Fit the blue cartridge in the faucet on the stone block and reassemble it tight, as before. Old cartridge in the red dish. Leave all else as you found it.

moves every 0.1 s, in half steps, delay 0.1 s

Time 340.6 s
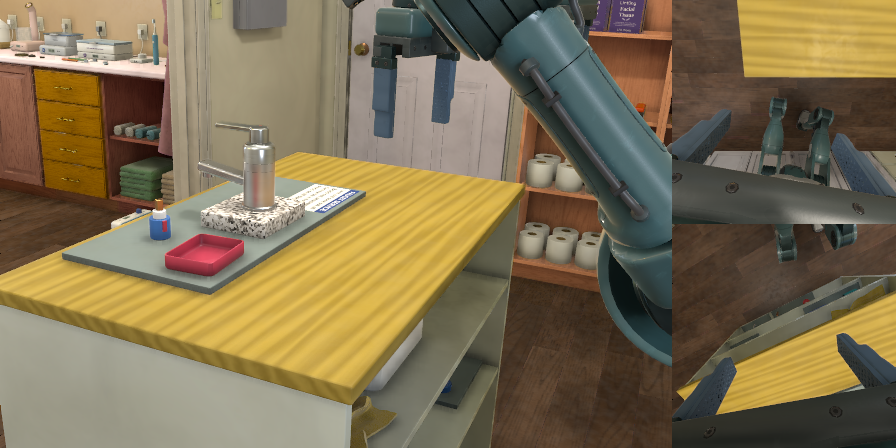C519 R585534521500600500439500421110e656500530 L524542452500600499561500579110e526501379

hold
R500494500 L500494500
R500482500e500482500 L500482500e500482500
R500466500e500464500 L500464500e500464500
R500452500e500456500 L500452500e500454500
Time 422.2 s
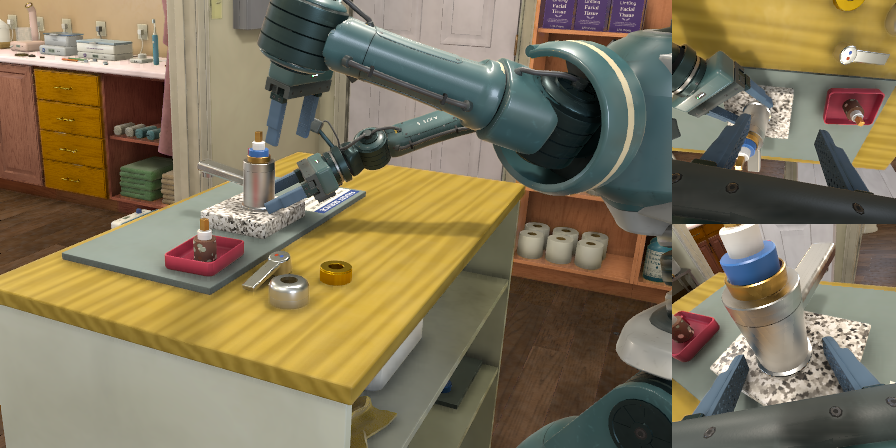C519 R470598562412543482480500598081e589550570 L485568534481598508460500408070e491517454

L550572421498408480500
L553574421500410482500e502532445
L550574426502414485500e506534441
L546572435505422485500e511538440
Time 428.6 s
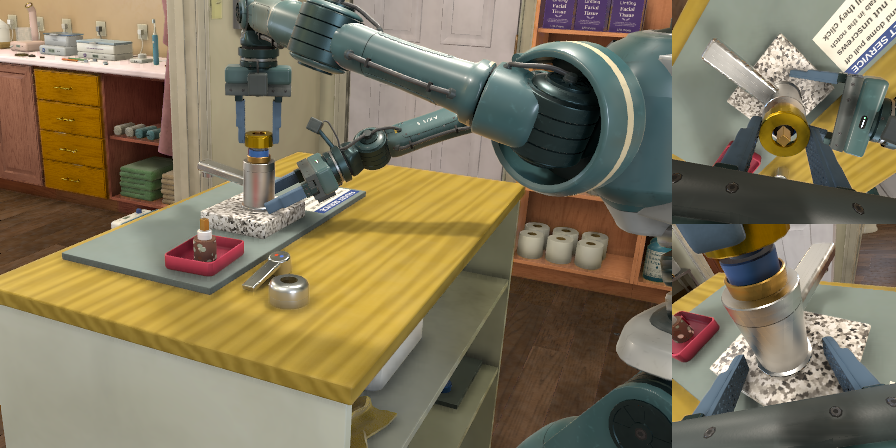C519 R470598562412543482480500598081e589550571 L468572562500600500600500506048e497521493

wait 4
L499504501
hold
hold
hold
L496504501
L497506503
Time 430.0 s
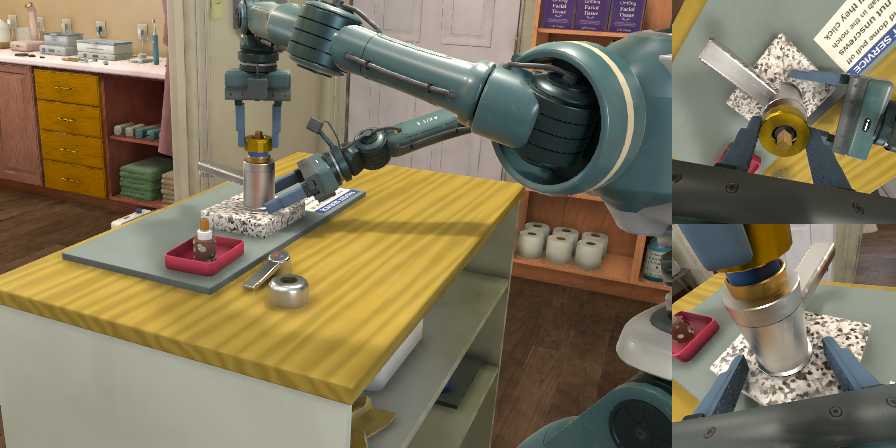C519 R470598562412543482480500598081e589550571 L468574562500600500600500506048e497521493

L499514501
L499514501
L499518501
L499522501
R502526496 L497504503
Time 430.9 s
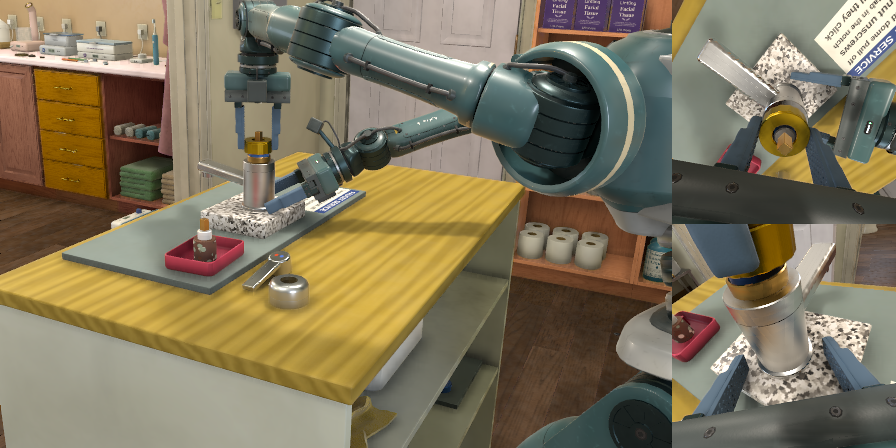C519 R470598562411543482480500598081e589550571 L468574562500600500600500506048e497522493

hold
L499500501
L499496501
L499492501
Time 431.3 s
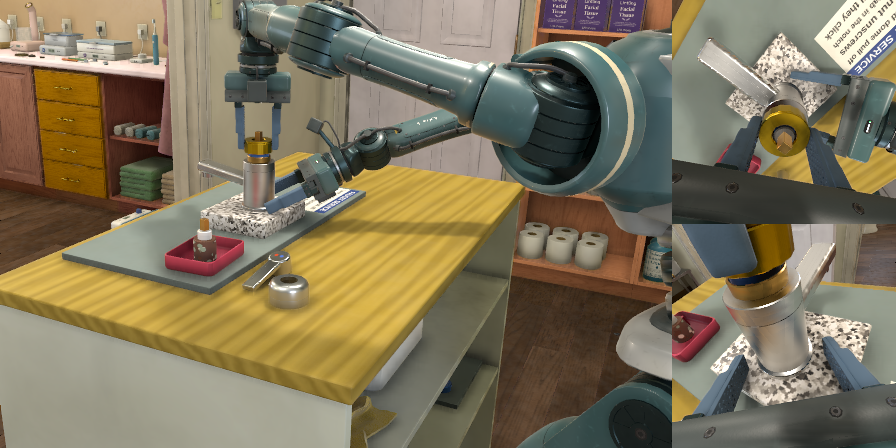C519 R470598562411543482480500598081e589550571 L468574562500600500600500506048e497521493

L499494501
L497498503
hold
hold
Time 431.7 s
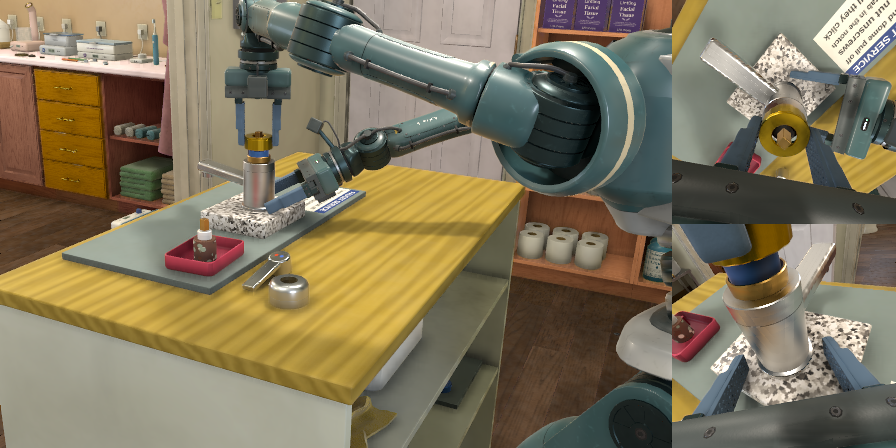C519 R470598562411543482480500598081e589550571 L468573562500600500600500506048e497521493

L497502500
hold
hold
L497506503
L497510503
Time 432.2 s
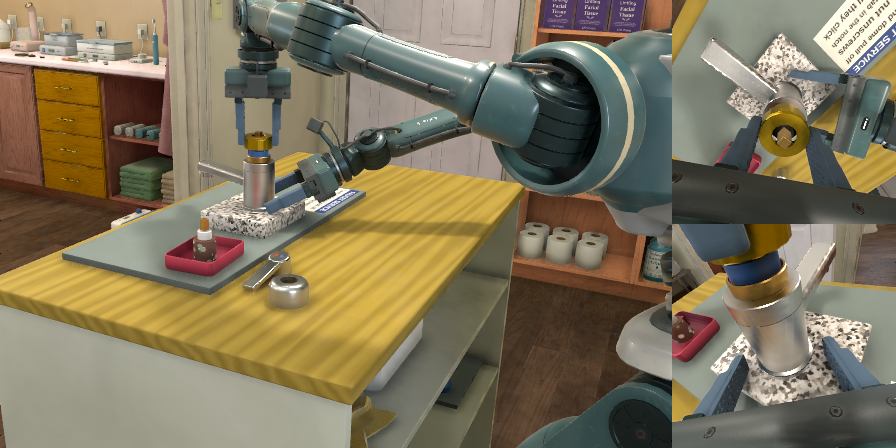C519 R470598562411543482480500598081e589550571 L468573562500600500600500506048e497521493

L499514501
L497514500
L496514501
L497514503
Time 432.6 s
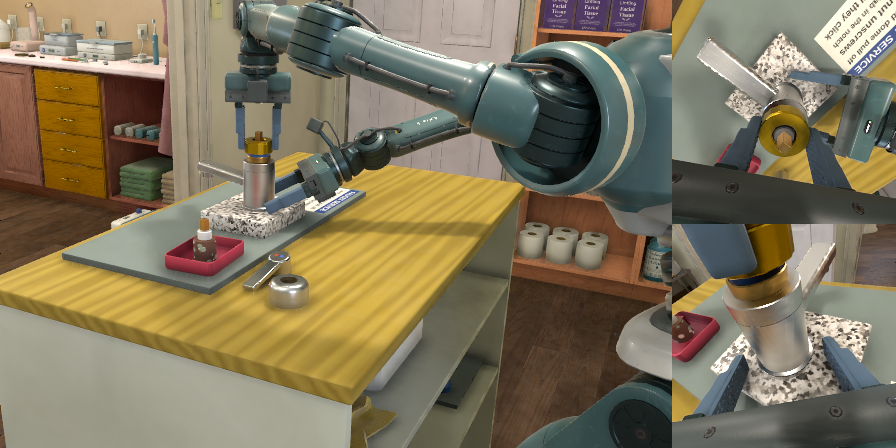C519 R470598562411543482480500598081e589550571 L468574562500600500600500506048e497522493

L499518501
L499524501
L496504501
hold
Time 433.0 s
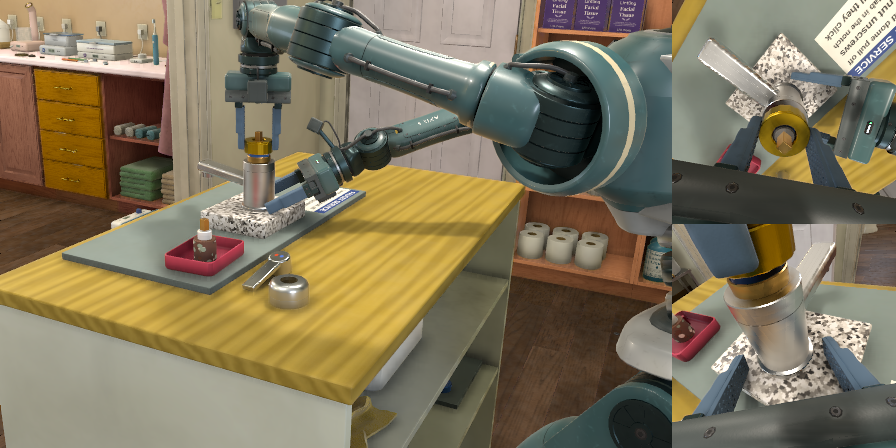C519 R470598562411543482480500598081e589550570 L468574562500600500600500506048e497522493

L497504503
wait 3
L499506501
L499508501
hold
L497510500
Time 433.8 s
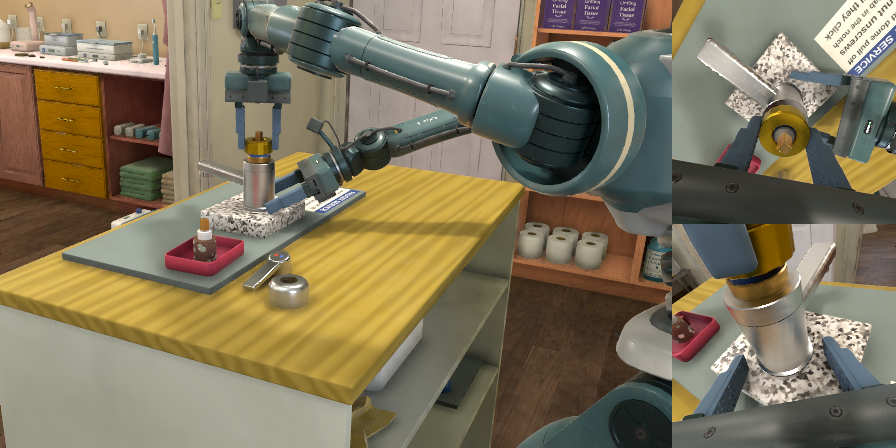C519 R470598562411543482480500598081e589550571 L468574562500600500600500506048e497522493

hold
L497512503
hold
L499510501
L499512499
L497512500
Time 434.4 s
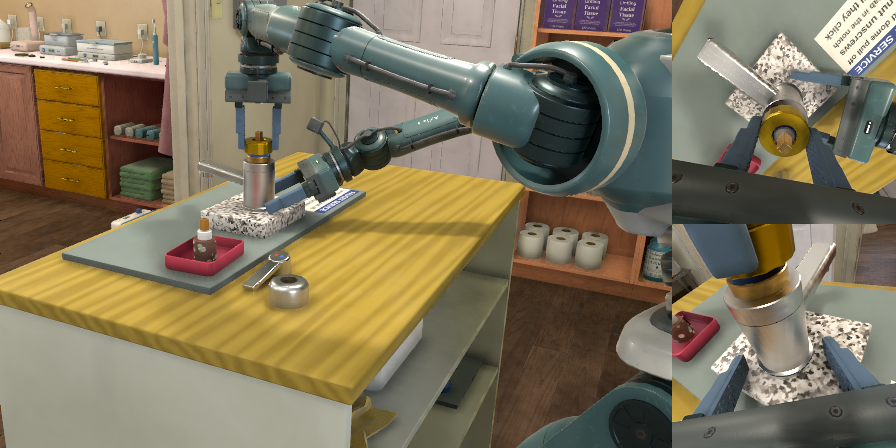C519 R470598562411543482480500598081e589550571 L468574562500600500600500506048e497522493

L496512501
L494510500
L493512501
L494512502
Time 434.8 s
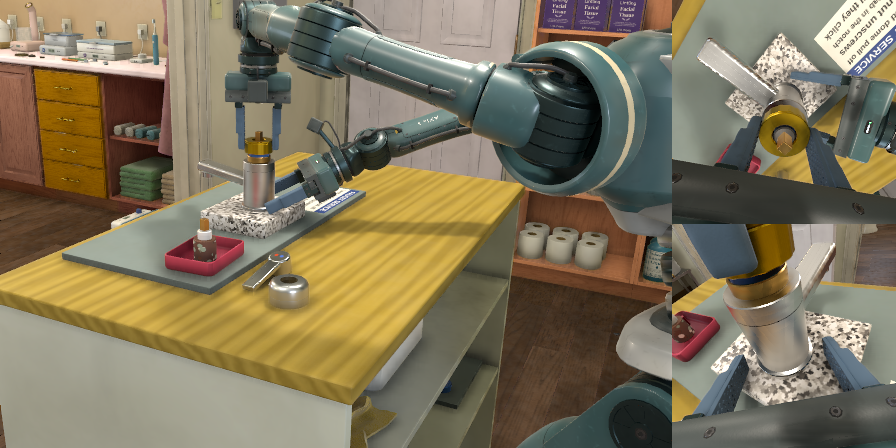C519 R470598562411543482480500598081e589550571 L468574562500600500600500506048e497522493

hold
L496512504
L497510505
L498512504
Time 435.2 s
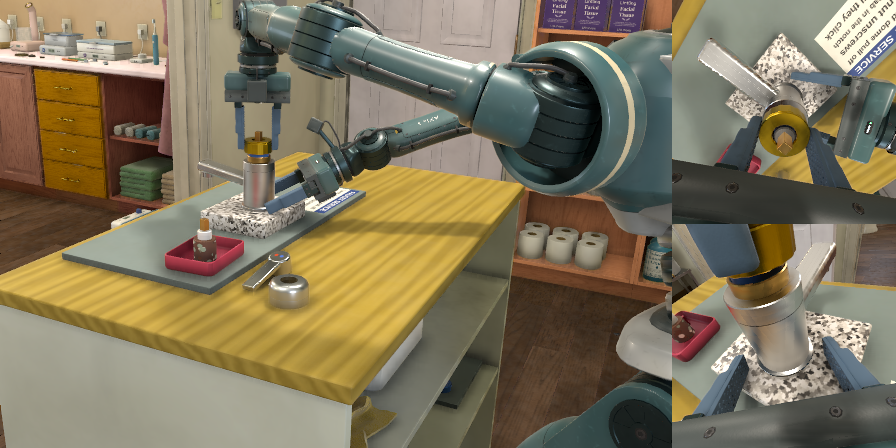C519 R470598562411543482480500598081e589550571 L468574562500600500600500506048e497522494

L500510503
L501512501
L503510500
L501510499
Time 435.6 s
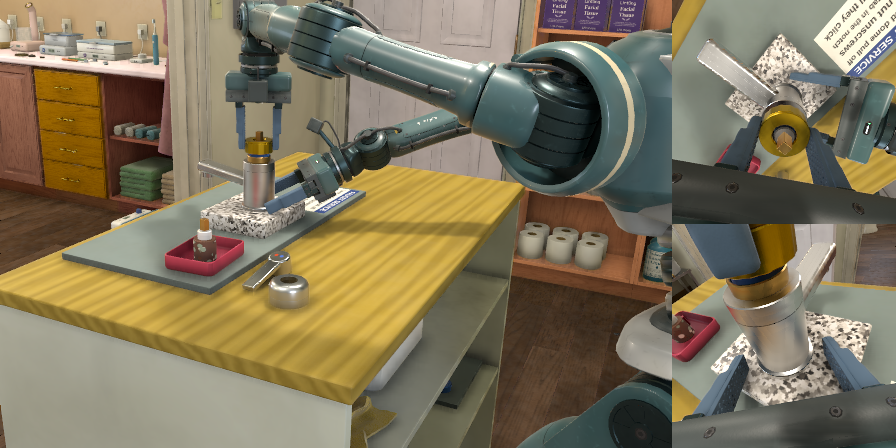C519 R470598562411543482480500598081e589550571 L469574562500600500600500506048e497522493

L497510497
L495512497
L493512495
L493512495
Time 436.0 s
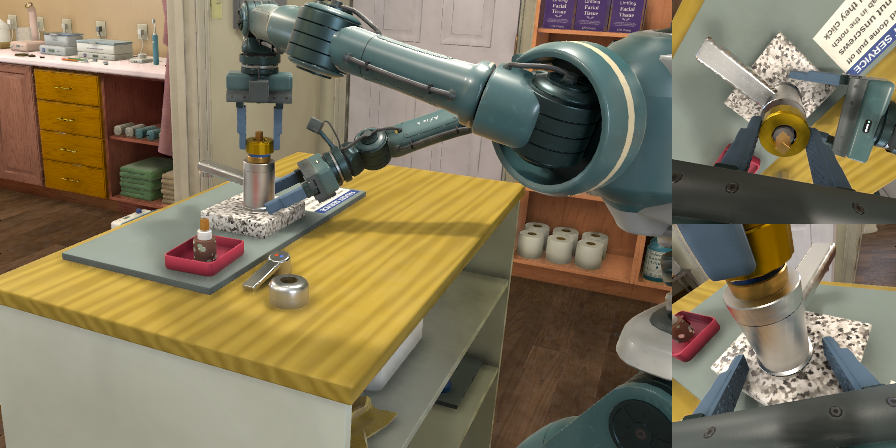C519 R470598562411543482480500598081e589550571 L469574562500600500600500506048e496522492

L490512498
L490512498
L492510500
L497504503
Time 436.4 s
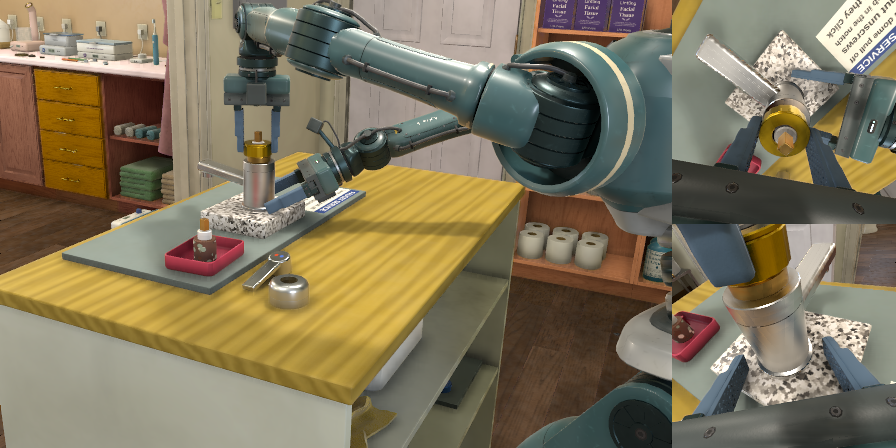C519 R470598562411543482480500598081e589550571 L468576561500600500600500506048e496522492

L498506504
L497508503
L496510501
L496512501
L496514501
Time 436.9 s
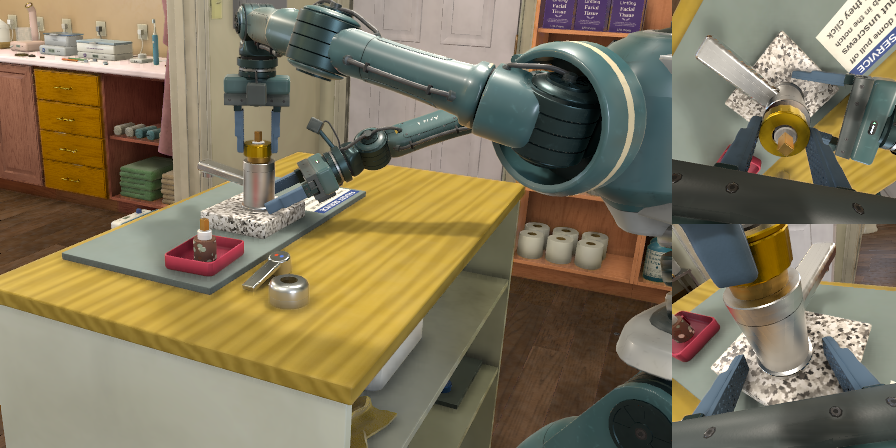C519 R470598562412543482480500598081e589550571 L468576561500600500600500506048e496522493

L497514500499500499500
L497516500
hold
L497514500499500499500
hold
L496504501500500500500
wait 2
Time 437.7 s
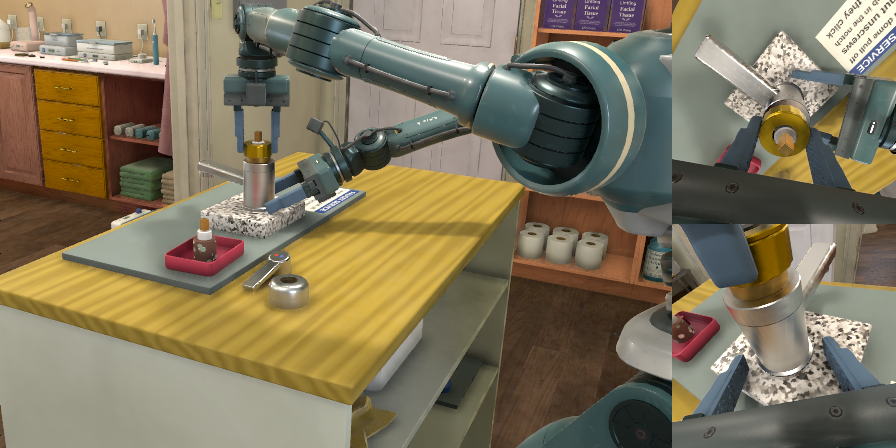C519 R470598562411543482480500598081e589550571 L468576561500600500600500506048e496523493

hold
hold
L497512503500522500504
L497518503500550500500
L496520501500580500500
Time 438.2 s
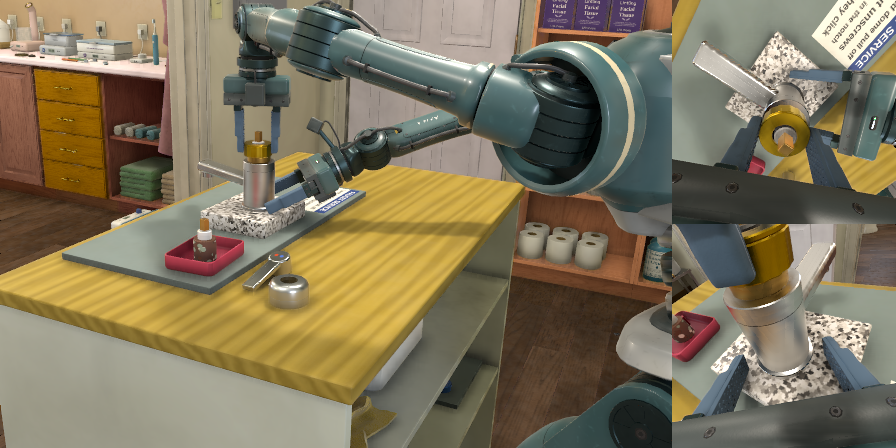C519 R470598562412543482480500598081e589550571 L468576561500600500599500489048e496523493

L494520500500606500500
L493518501500620500500
L493514501500620500500
L494514500500620500500
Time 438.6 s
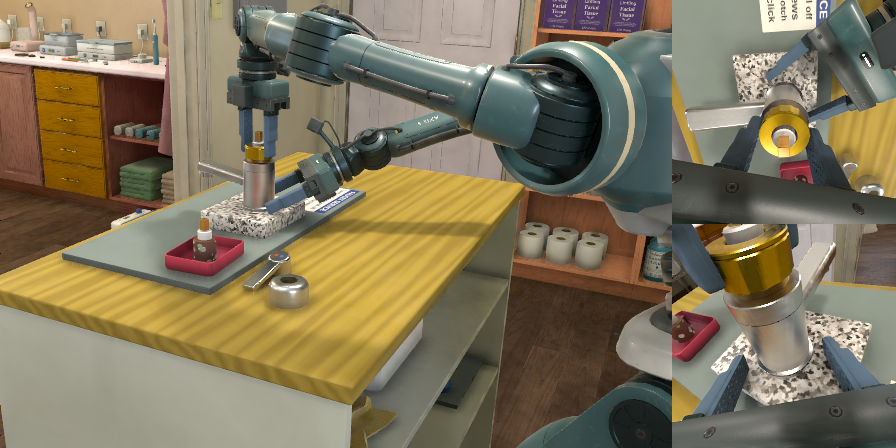C519 R470598562411543482480500598081e589550571 L468577562500600500559500419048e496525493

L494514500500622500500
L494514500500622500500
L496514498501620499500
L496514498501620499500
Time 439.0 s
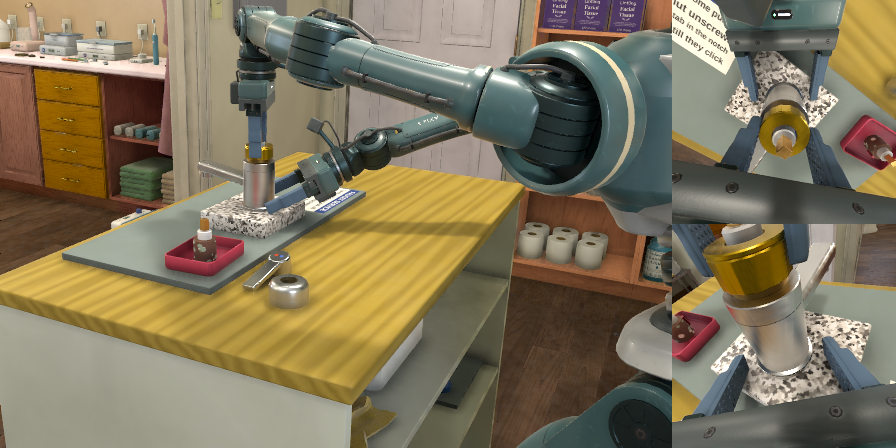C519 R470598562411543482480500598081e589550571 L468577562500600499474500404048e496526493

L495514497501622499500
L495514497501622499500
L496514496501620499500
L495514494501620499500
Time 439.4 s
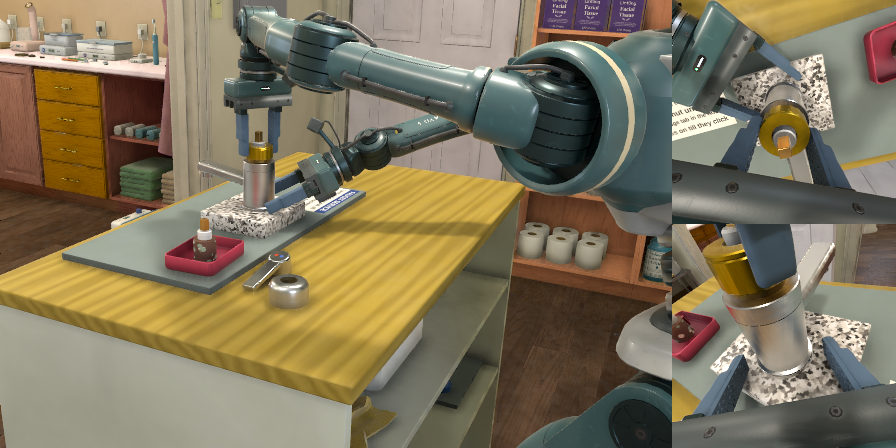C519 R470598562411543482480500598081e589550571 L468577562500600500408500460048e496527493

L495514494501620499500e495502491
L492514494500620497500
L492514494499622499500
L492514494500622500500
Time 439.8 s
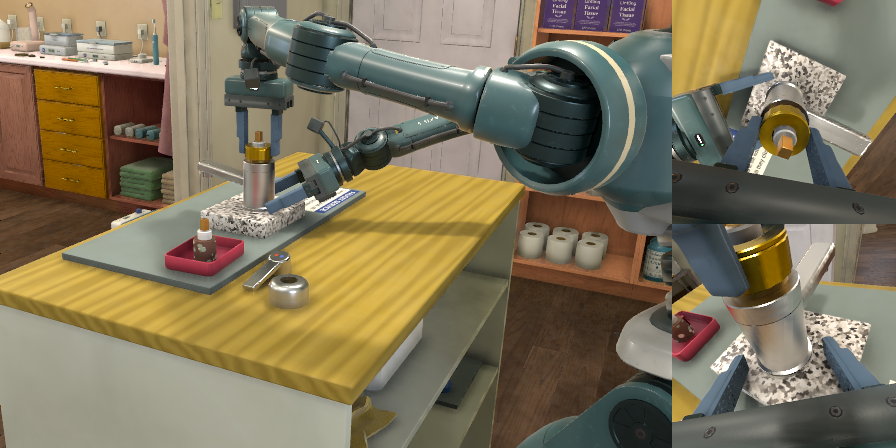C519 R470598562411543482480500598081e589550571 L469577562500600500412500547048e495527493

L489514494500620500500
L489514494500620500500
L489514494500620500500
L488514495500620500500
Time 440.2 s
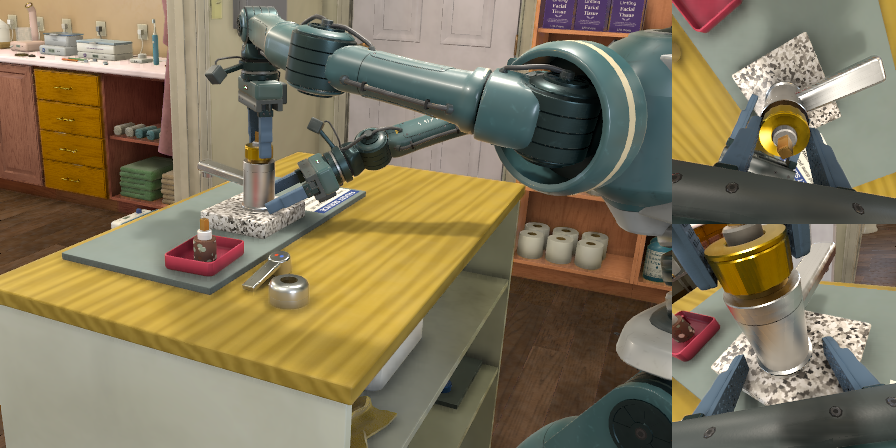C519 R470598562411543482480500598081e589550570 L469577562500600500482500598048e495528493

L489514497500620500500
L487514498500620500500
L487514498501616499500
L487514498501592499500
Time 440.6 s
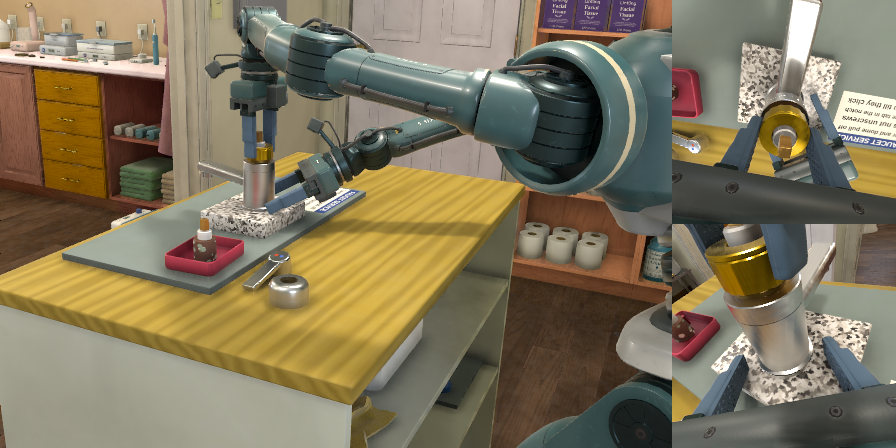C519 R470598562412543482480500598081e589550570 L469577562500600499565500576048e495529493

L489514499501564499500
L489514499501534499500
L490514501501512499500
hold
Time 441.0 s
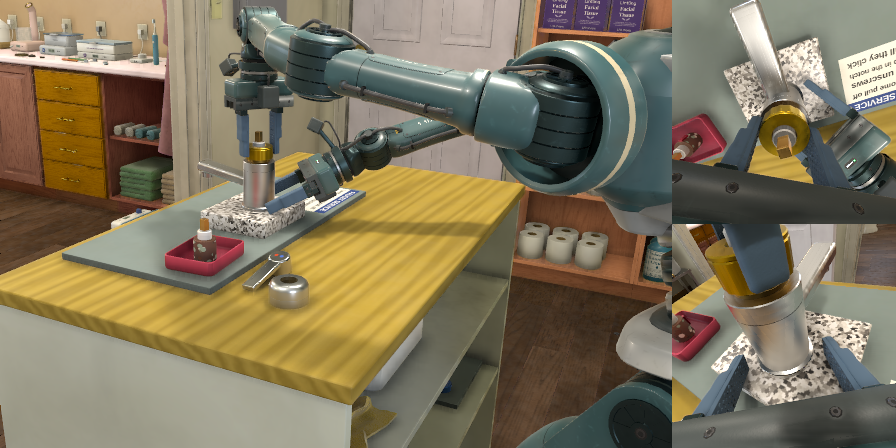C519 R470598562412543482480500598081e589550570 L469577561500600499585500553048e495530493

hold
L493514501501476499510
L496514501500450500509
L497510503501418499500e499494496
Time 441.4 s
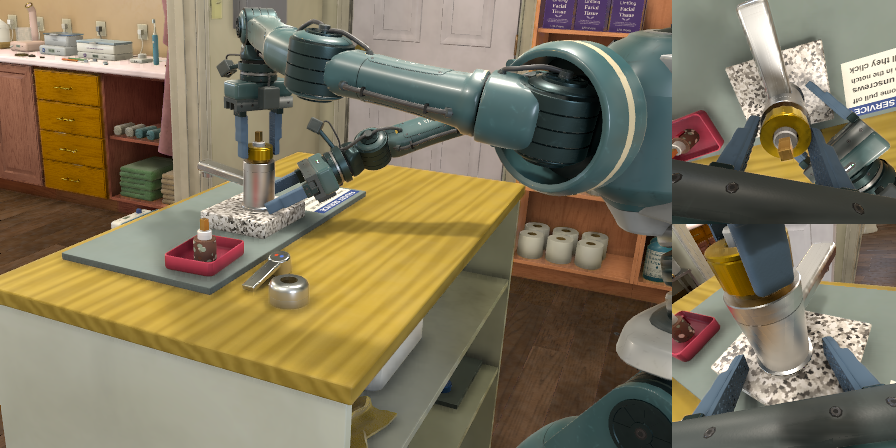C519 R470598562411543482480500598081e589550571 L468578561500600499574501567058e495530492

L500502503501394499500
R503524497 L497500503500382500500
L497502503499380499500
L499502501499380499500
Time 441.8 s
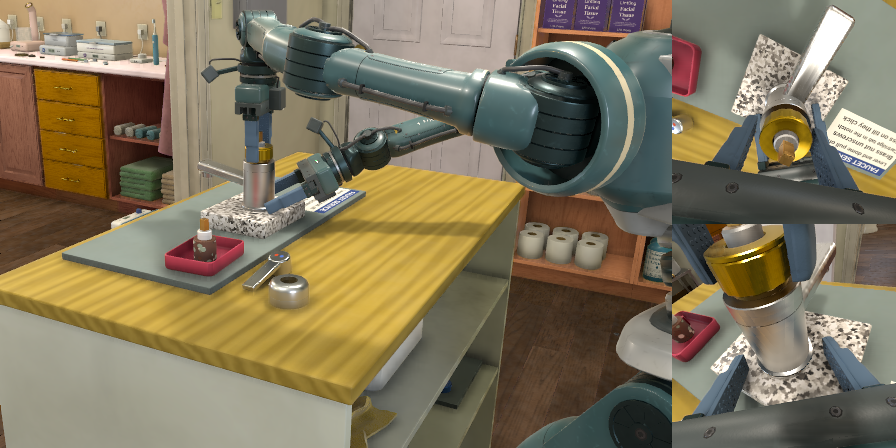C519 R470598562412543482480500598081e589550571 L468578562500600500500500600057e495529492

L499502501500380500500
L497504500500380500500
L497504500499380499500
L497502503499380499500
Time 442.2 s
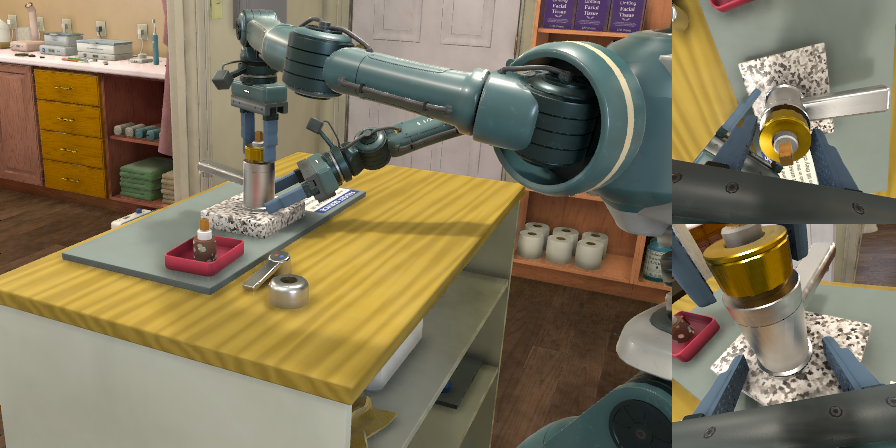C519 R470598562412543482480500598081e589550571 L468578561501600500422500563057e495529492

L497502503497380500500e504490504
L499504501499380501500
L499502501500380500500
L499502501500380500500
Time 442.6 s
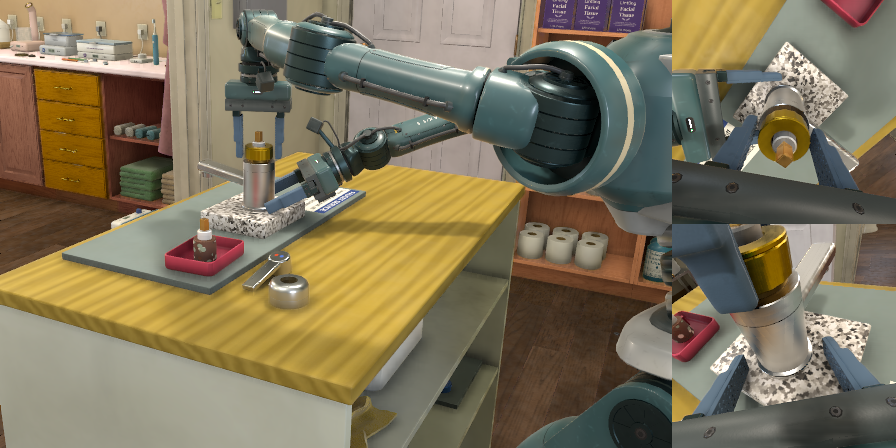C519 R470598562412543482480500598081e589550570 L469578562500600500402500478057e495527492

L496502501499380499500
L497504503499380499500
L499504501500380500500
L499502501500380500500
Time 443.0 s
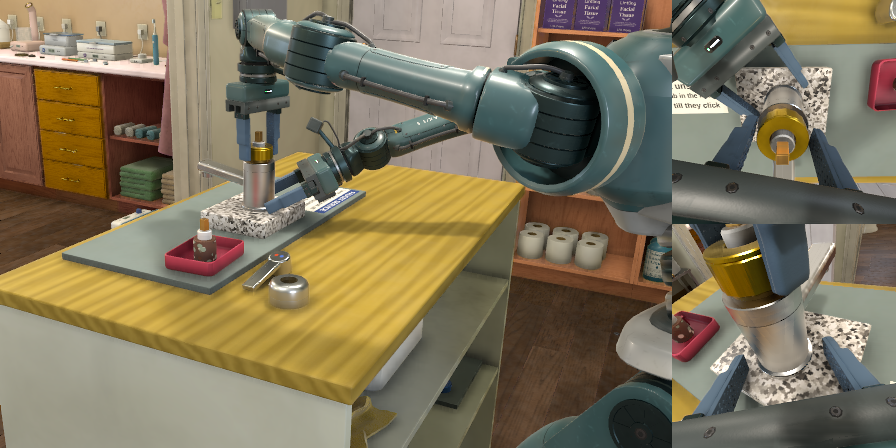C519 R470598562412543482480500598081e589550570 L469578562500600500456500410057e495527492

L497502500499378499500
L497502503499378499500e504490502
L497504503497380500500
L497502503500380500500
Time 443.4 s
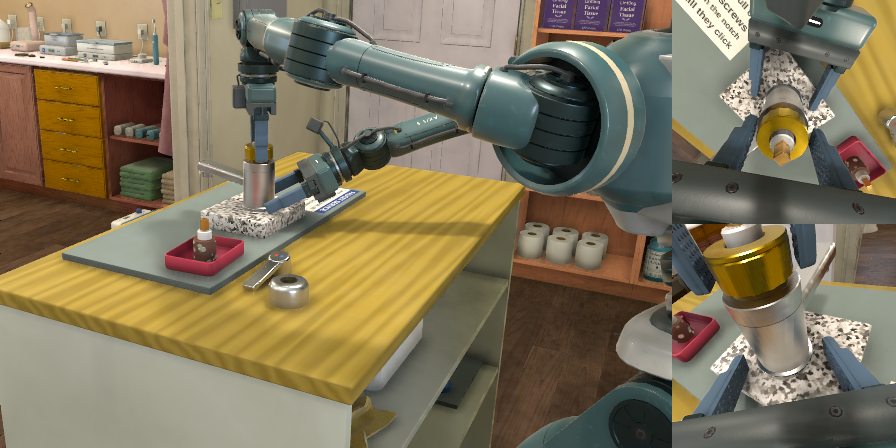C519 R470598562412543482480500598081e589550570 L468578562500600500543500410057e496525493

L499504501500380500500
L497502500499380499500
L499502501499384499500
L497502500499408499500
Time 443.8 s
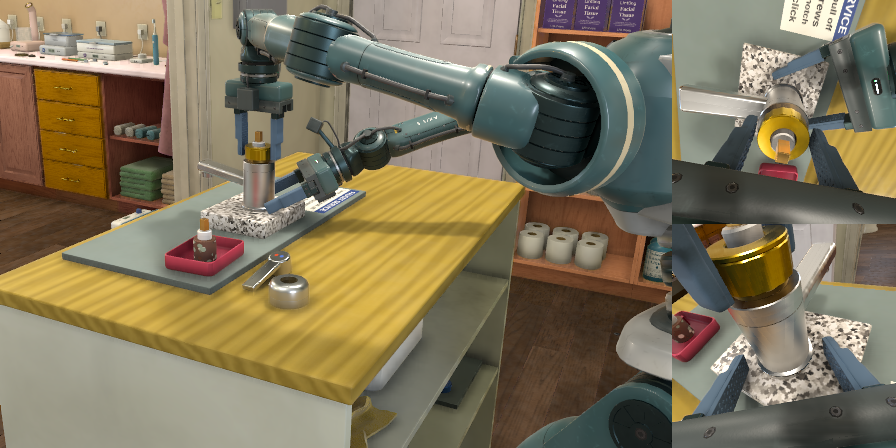C519 R470598562412543482480500598081e589550571 L469578562500600500597500476057e496524493

L497502500500440500488
L496504501500488500500
L497504503500536500500
L499504501500578500500
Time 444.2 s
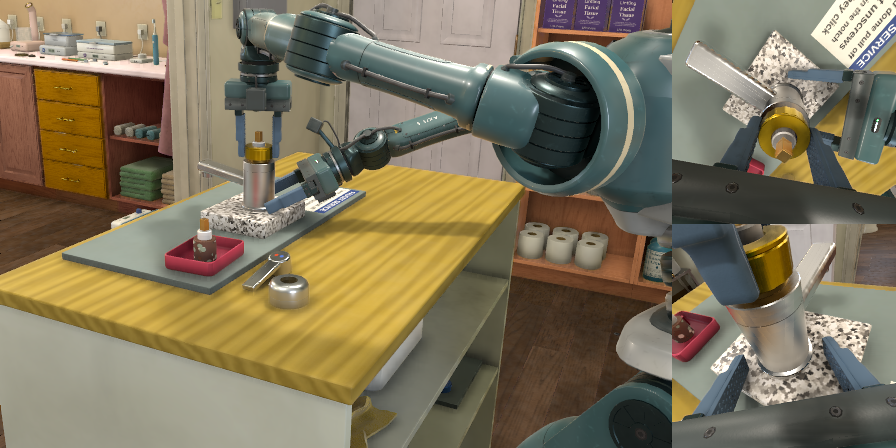C519 R470598562412543482480500598081e589550571 L468578561500600500599500489048e496524492

L499504501500606500500
L499504501500618500500
L499504501500622500500
L499504501500622500500e500500500
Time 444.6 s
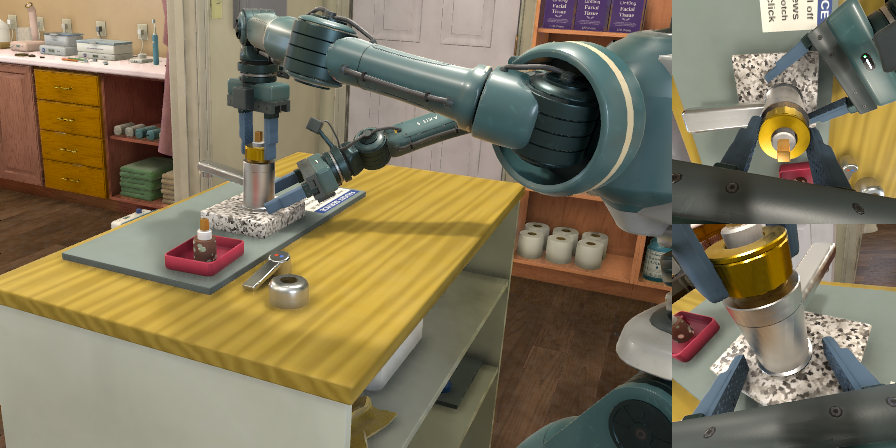C519 R470598562412543482480500598081e589550571 L468578562500600500559500419048e495526492

L500504500500620500500
L500504500500622500500
L500504500501622499500
L500504500501620499500
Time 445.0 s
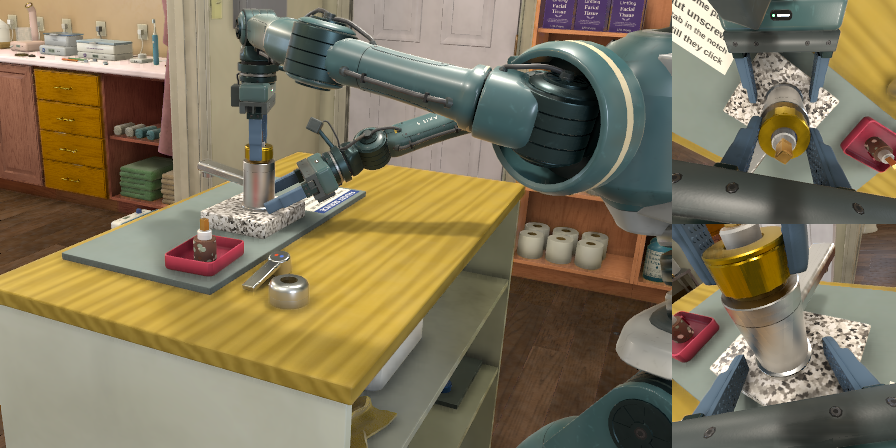C519 R470598562412543482480500598081e589550571 L468578562500600500473500404048e495526493

L501504499501620499500
L500504497501622499500
L500504497501622499500
L500504497500620497500
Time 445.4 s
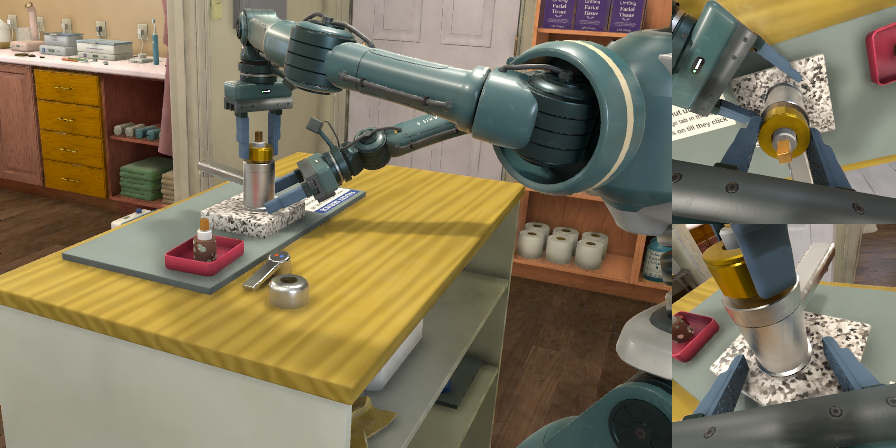C519 R470598562412543482480500598081e589550570 L468578562500600500408500460048e495527492

L500504497499620499500
L499504496499622499500
L499504496499622499500
L497504497499620499500
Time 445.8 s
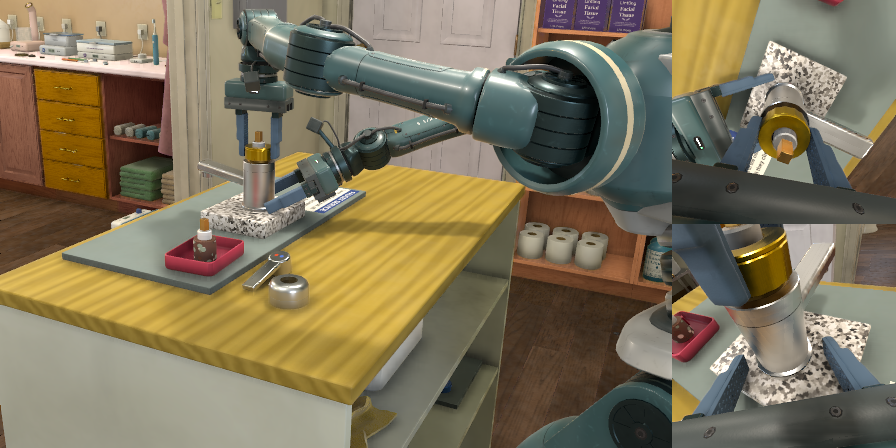C519 R470598562412543482480500598081e589550570 L469578562500600500412500547048e495528492

L497504497499620499500e501498499
L497504497500622500500
L496504496500622500500
L496504498500620500500
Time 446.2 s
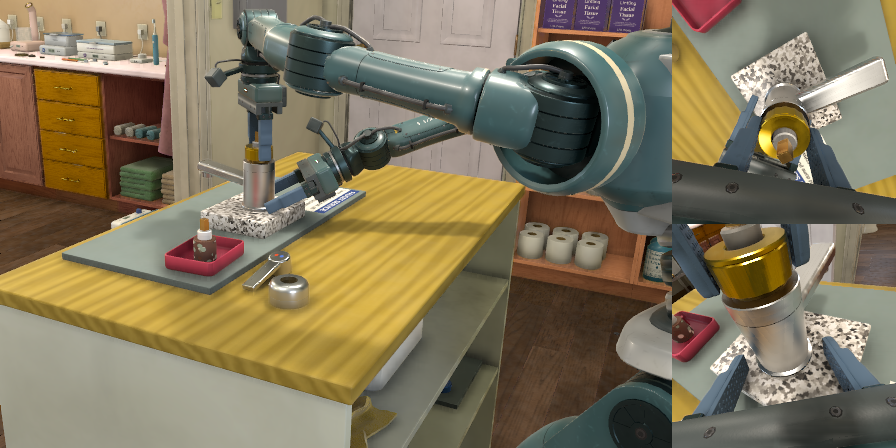C519 R470598562412543482480500598081e589550570 L469578562500600500482500598048e495528492

L496504498500620500500
L496504498501620499500
L496506498501616499500
L494506500501594499500
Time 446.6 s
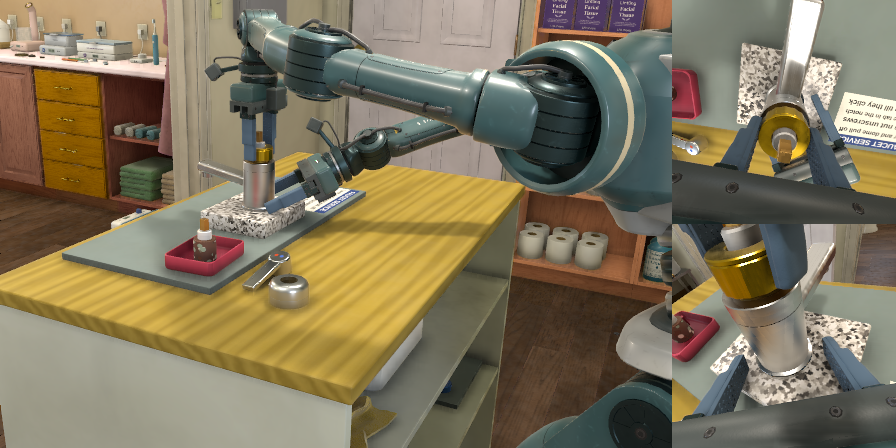C519 R470598562412543482480500598081e589550570 L469578562500600499564500576048e495529492

L496506501501564499500
L496504501501534499500
hold
hold
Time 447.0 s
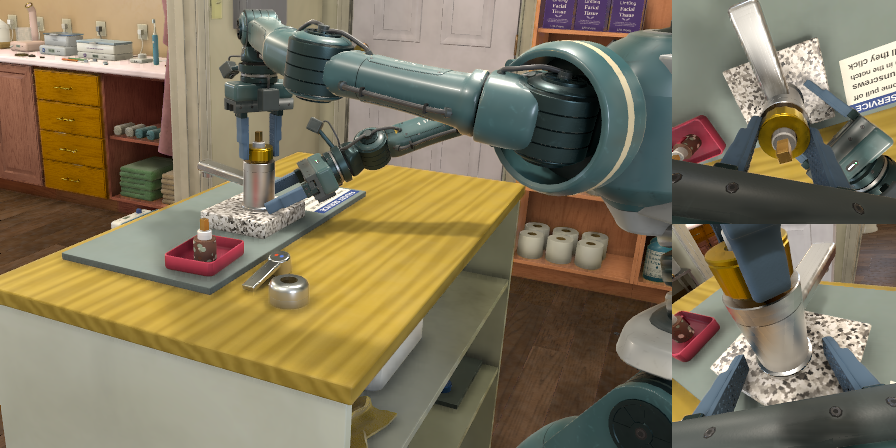C519 R470598562412543482480500598081e589550570 L469578562500600499585500553048e495530492

L496504501501478499510
L496504501501450499509
L497504500499418499500
L499504501499394499500
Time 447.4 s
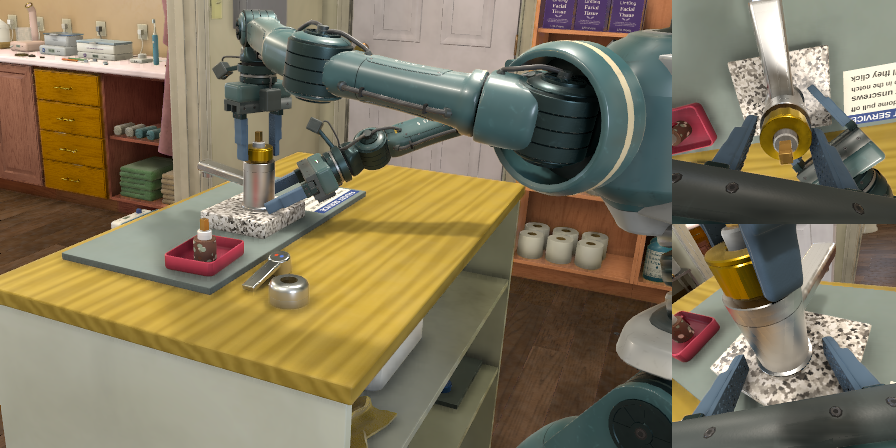C519 R470598562412543482480500598081e589550570 L468578561500600499562500579057e495530492

L500504503500382500500e500492500
L497502503500380500500
L496502501500380500500
L499504501499380499500
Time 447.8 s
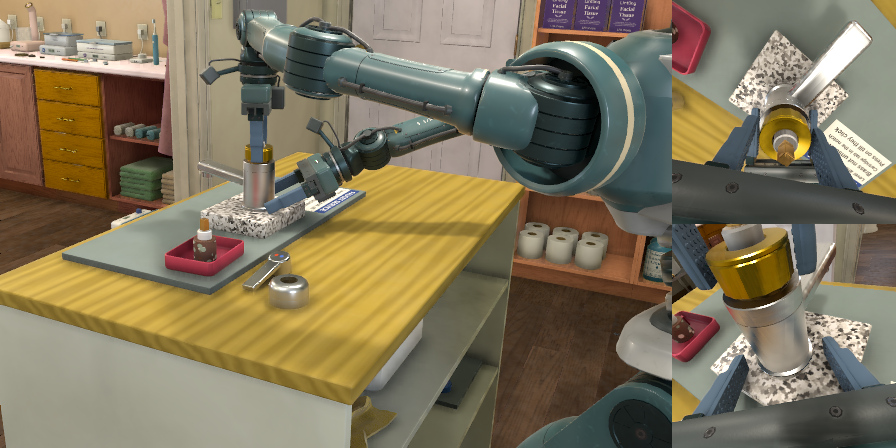C519 R470598562412543482480500598081e589550570 L468578562500600500478500598057e495529492

L499504501499380499500
L499502501500380500500
L497502500500380500500
L497502500499378499500
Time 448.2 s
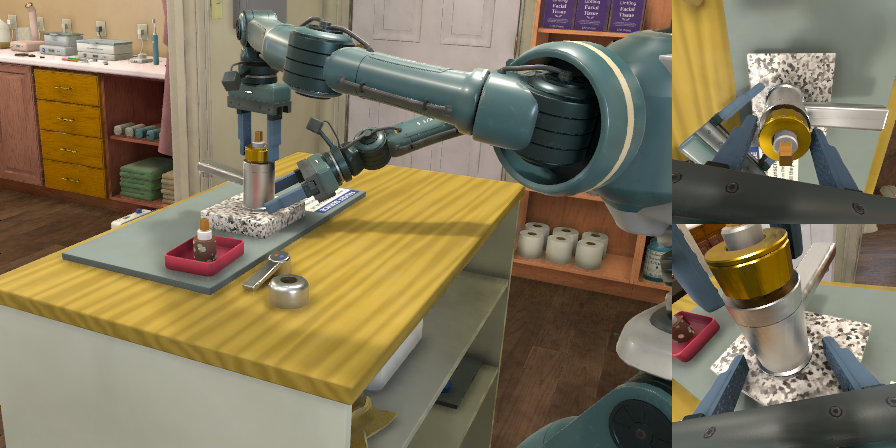C519 R470598562412543482480500598081e589550571 L469578561500600500410500544057e495528492

L497504503499378499500e502490506
L497504503500380500500
L497502503499380501500
L497502500499380499500
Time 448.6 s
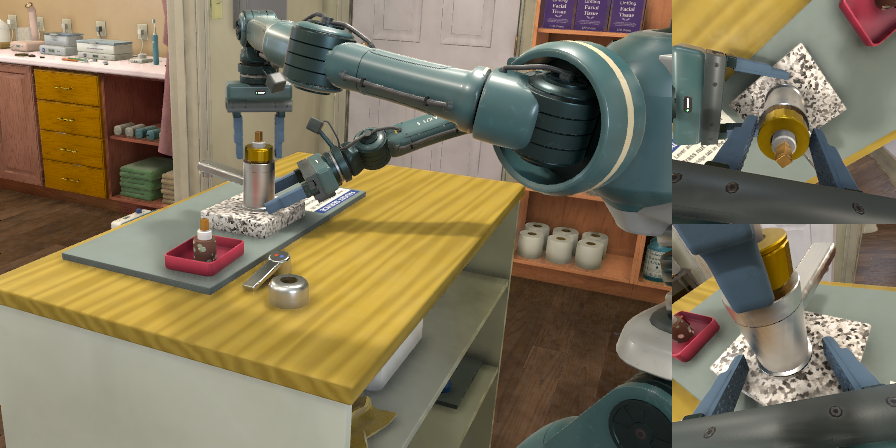C519 R470598562412543482480500598081e589550570 L468578562500600500410500457057e495527492

L499502501499380499500
L497504500499380499500
L499504501500380500500
L497502503499380501500
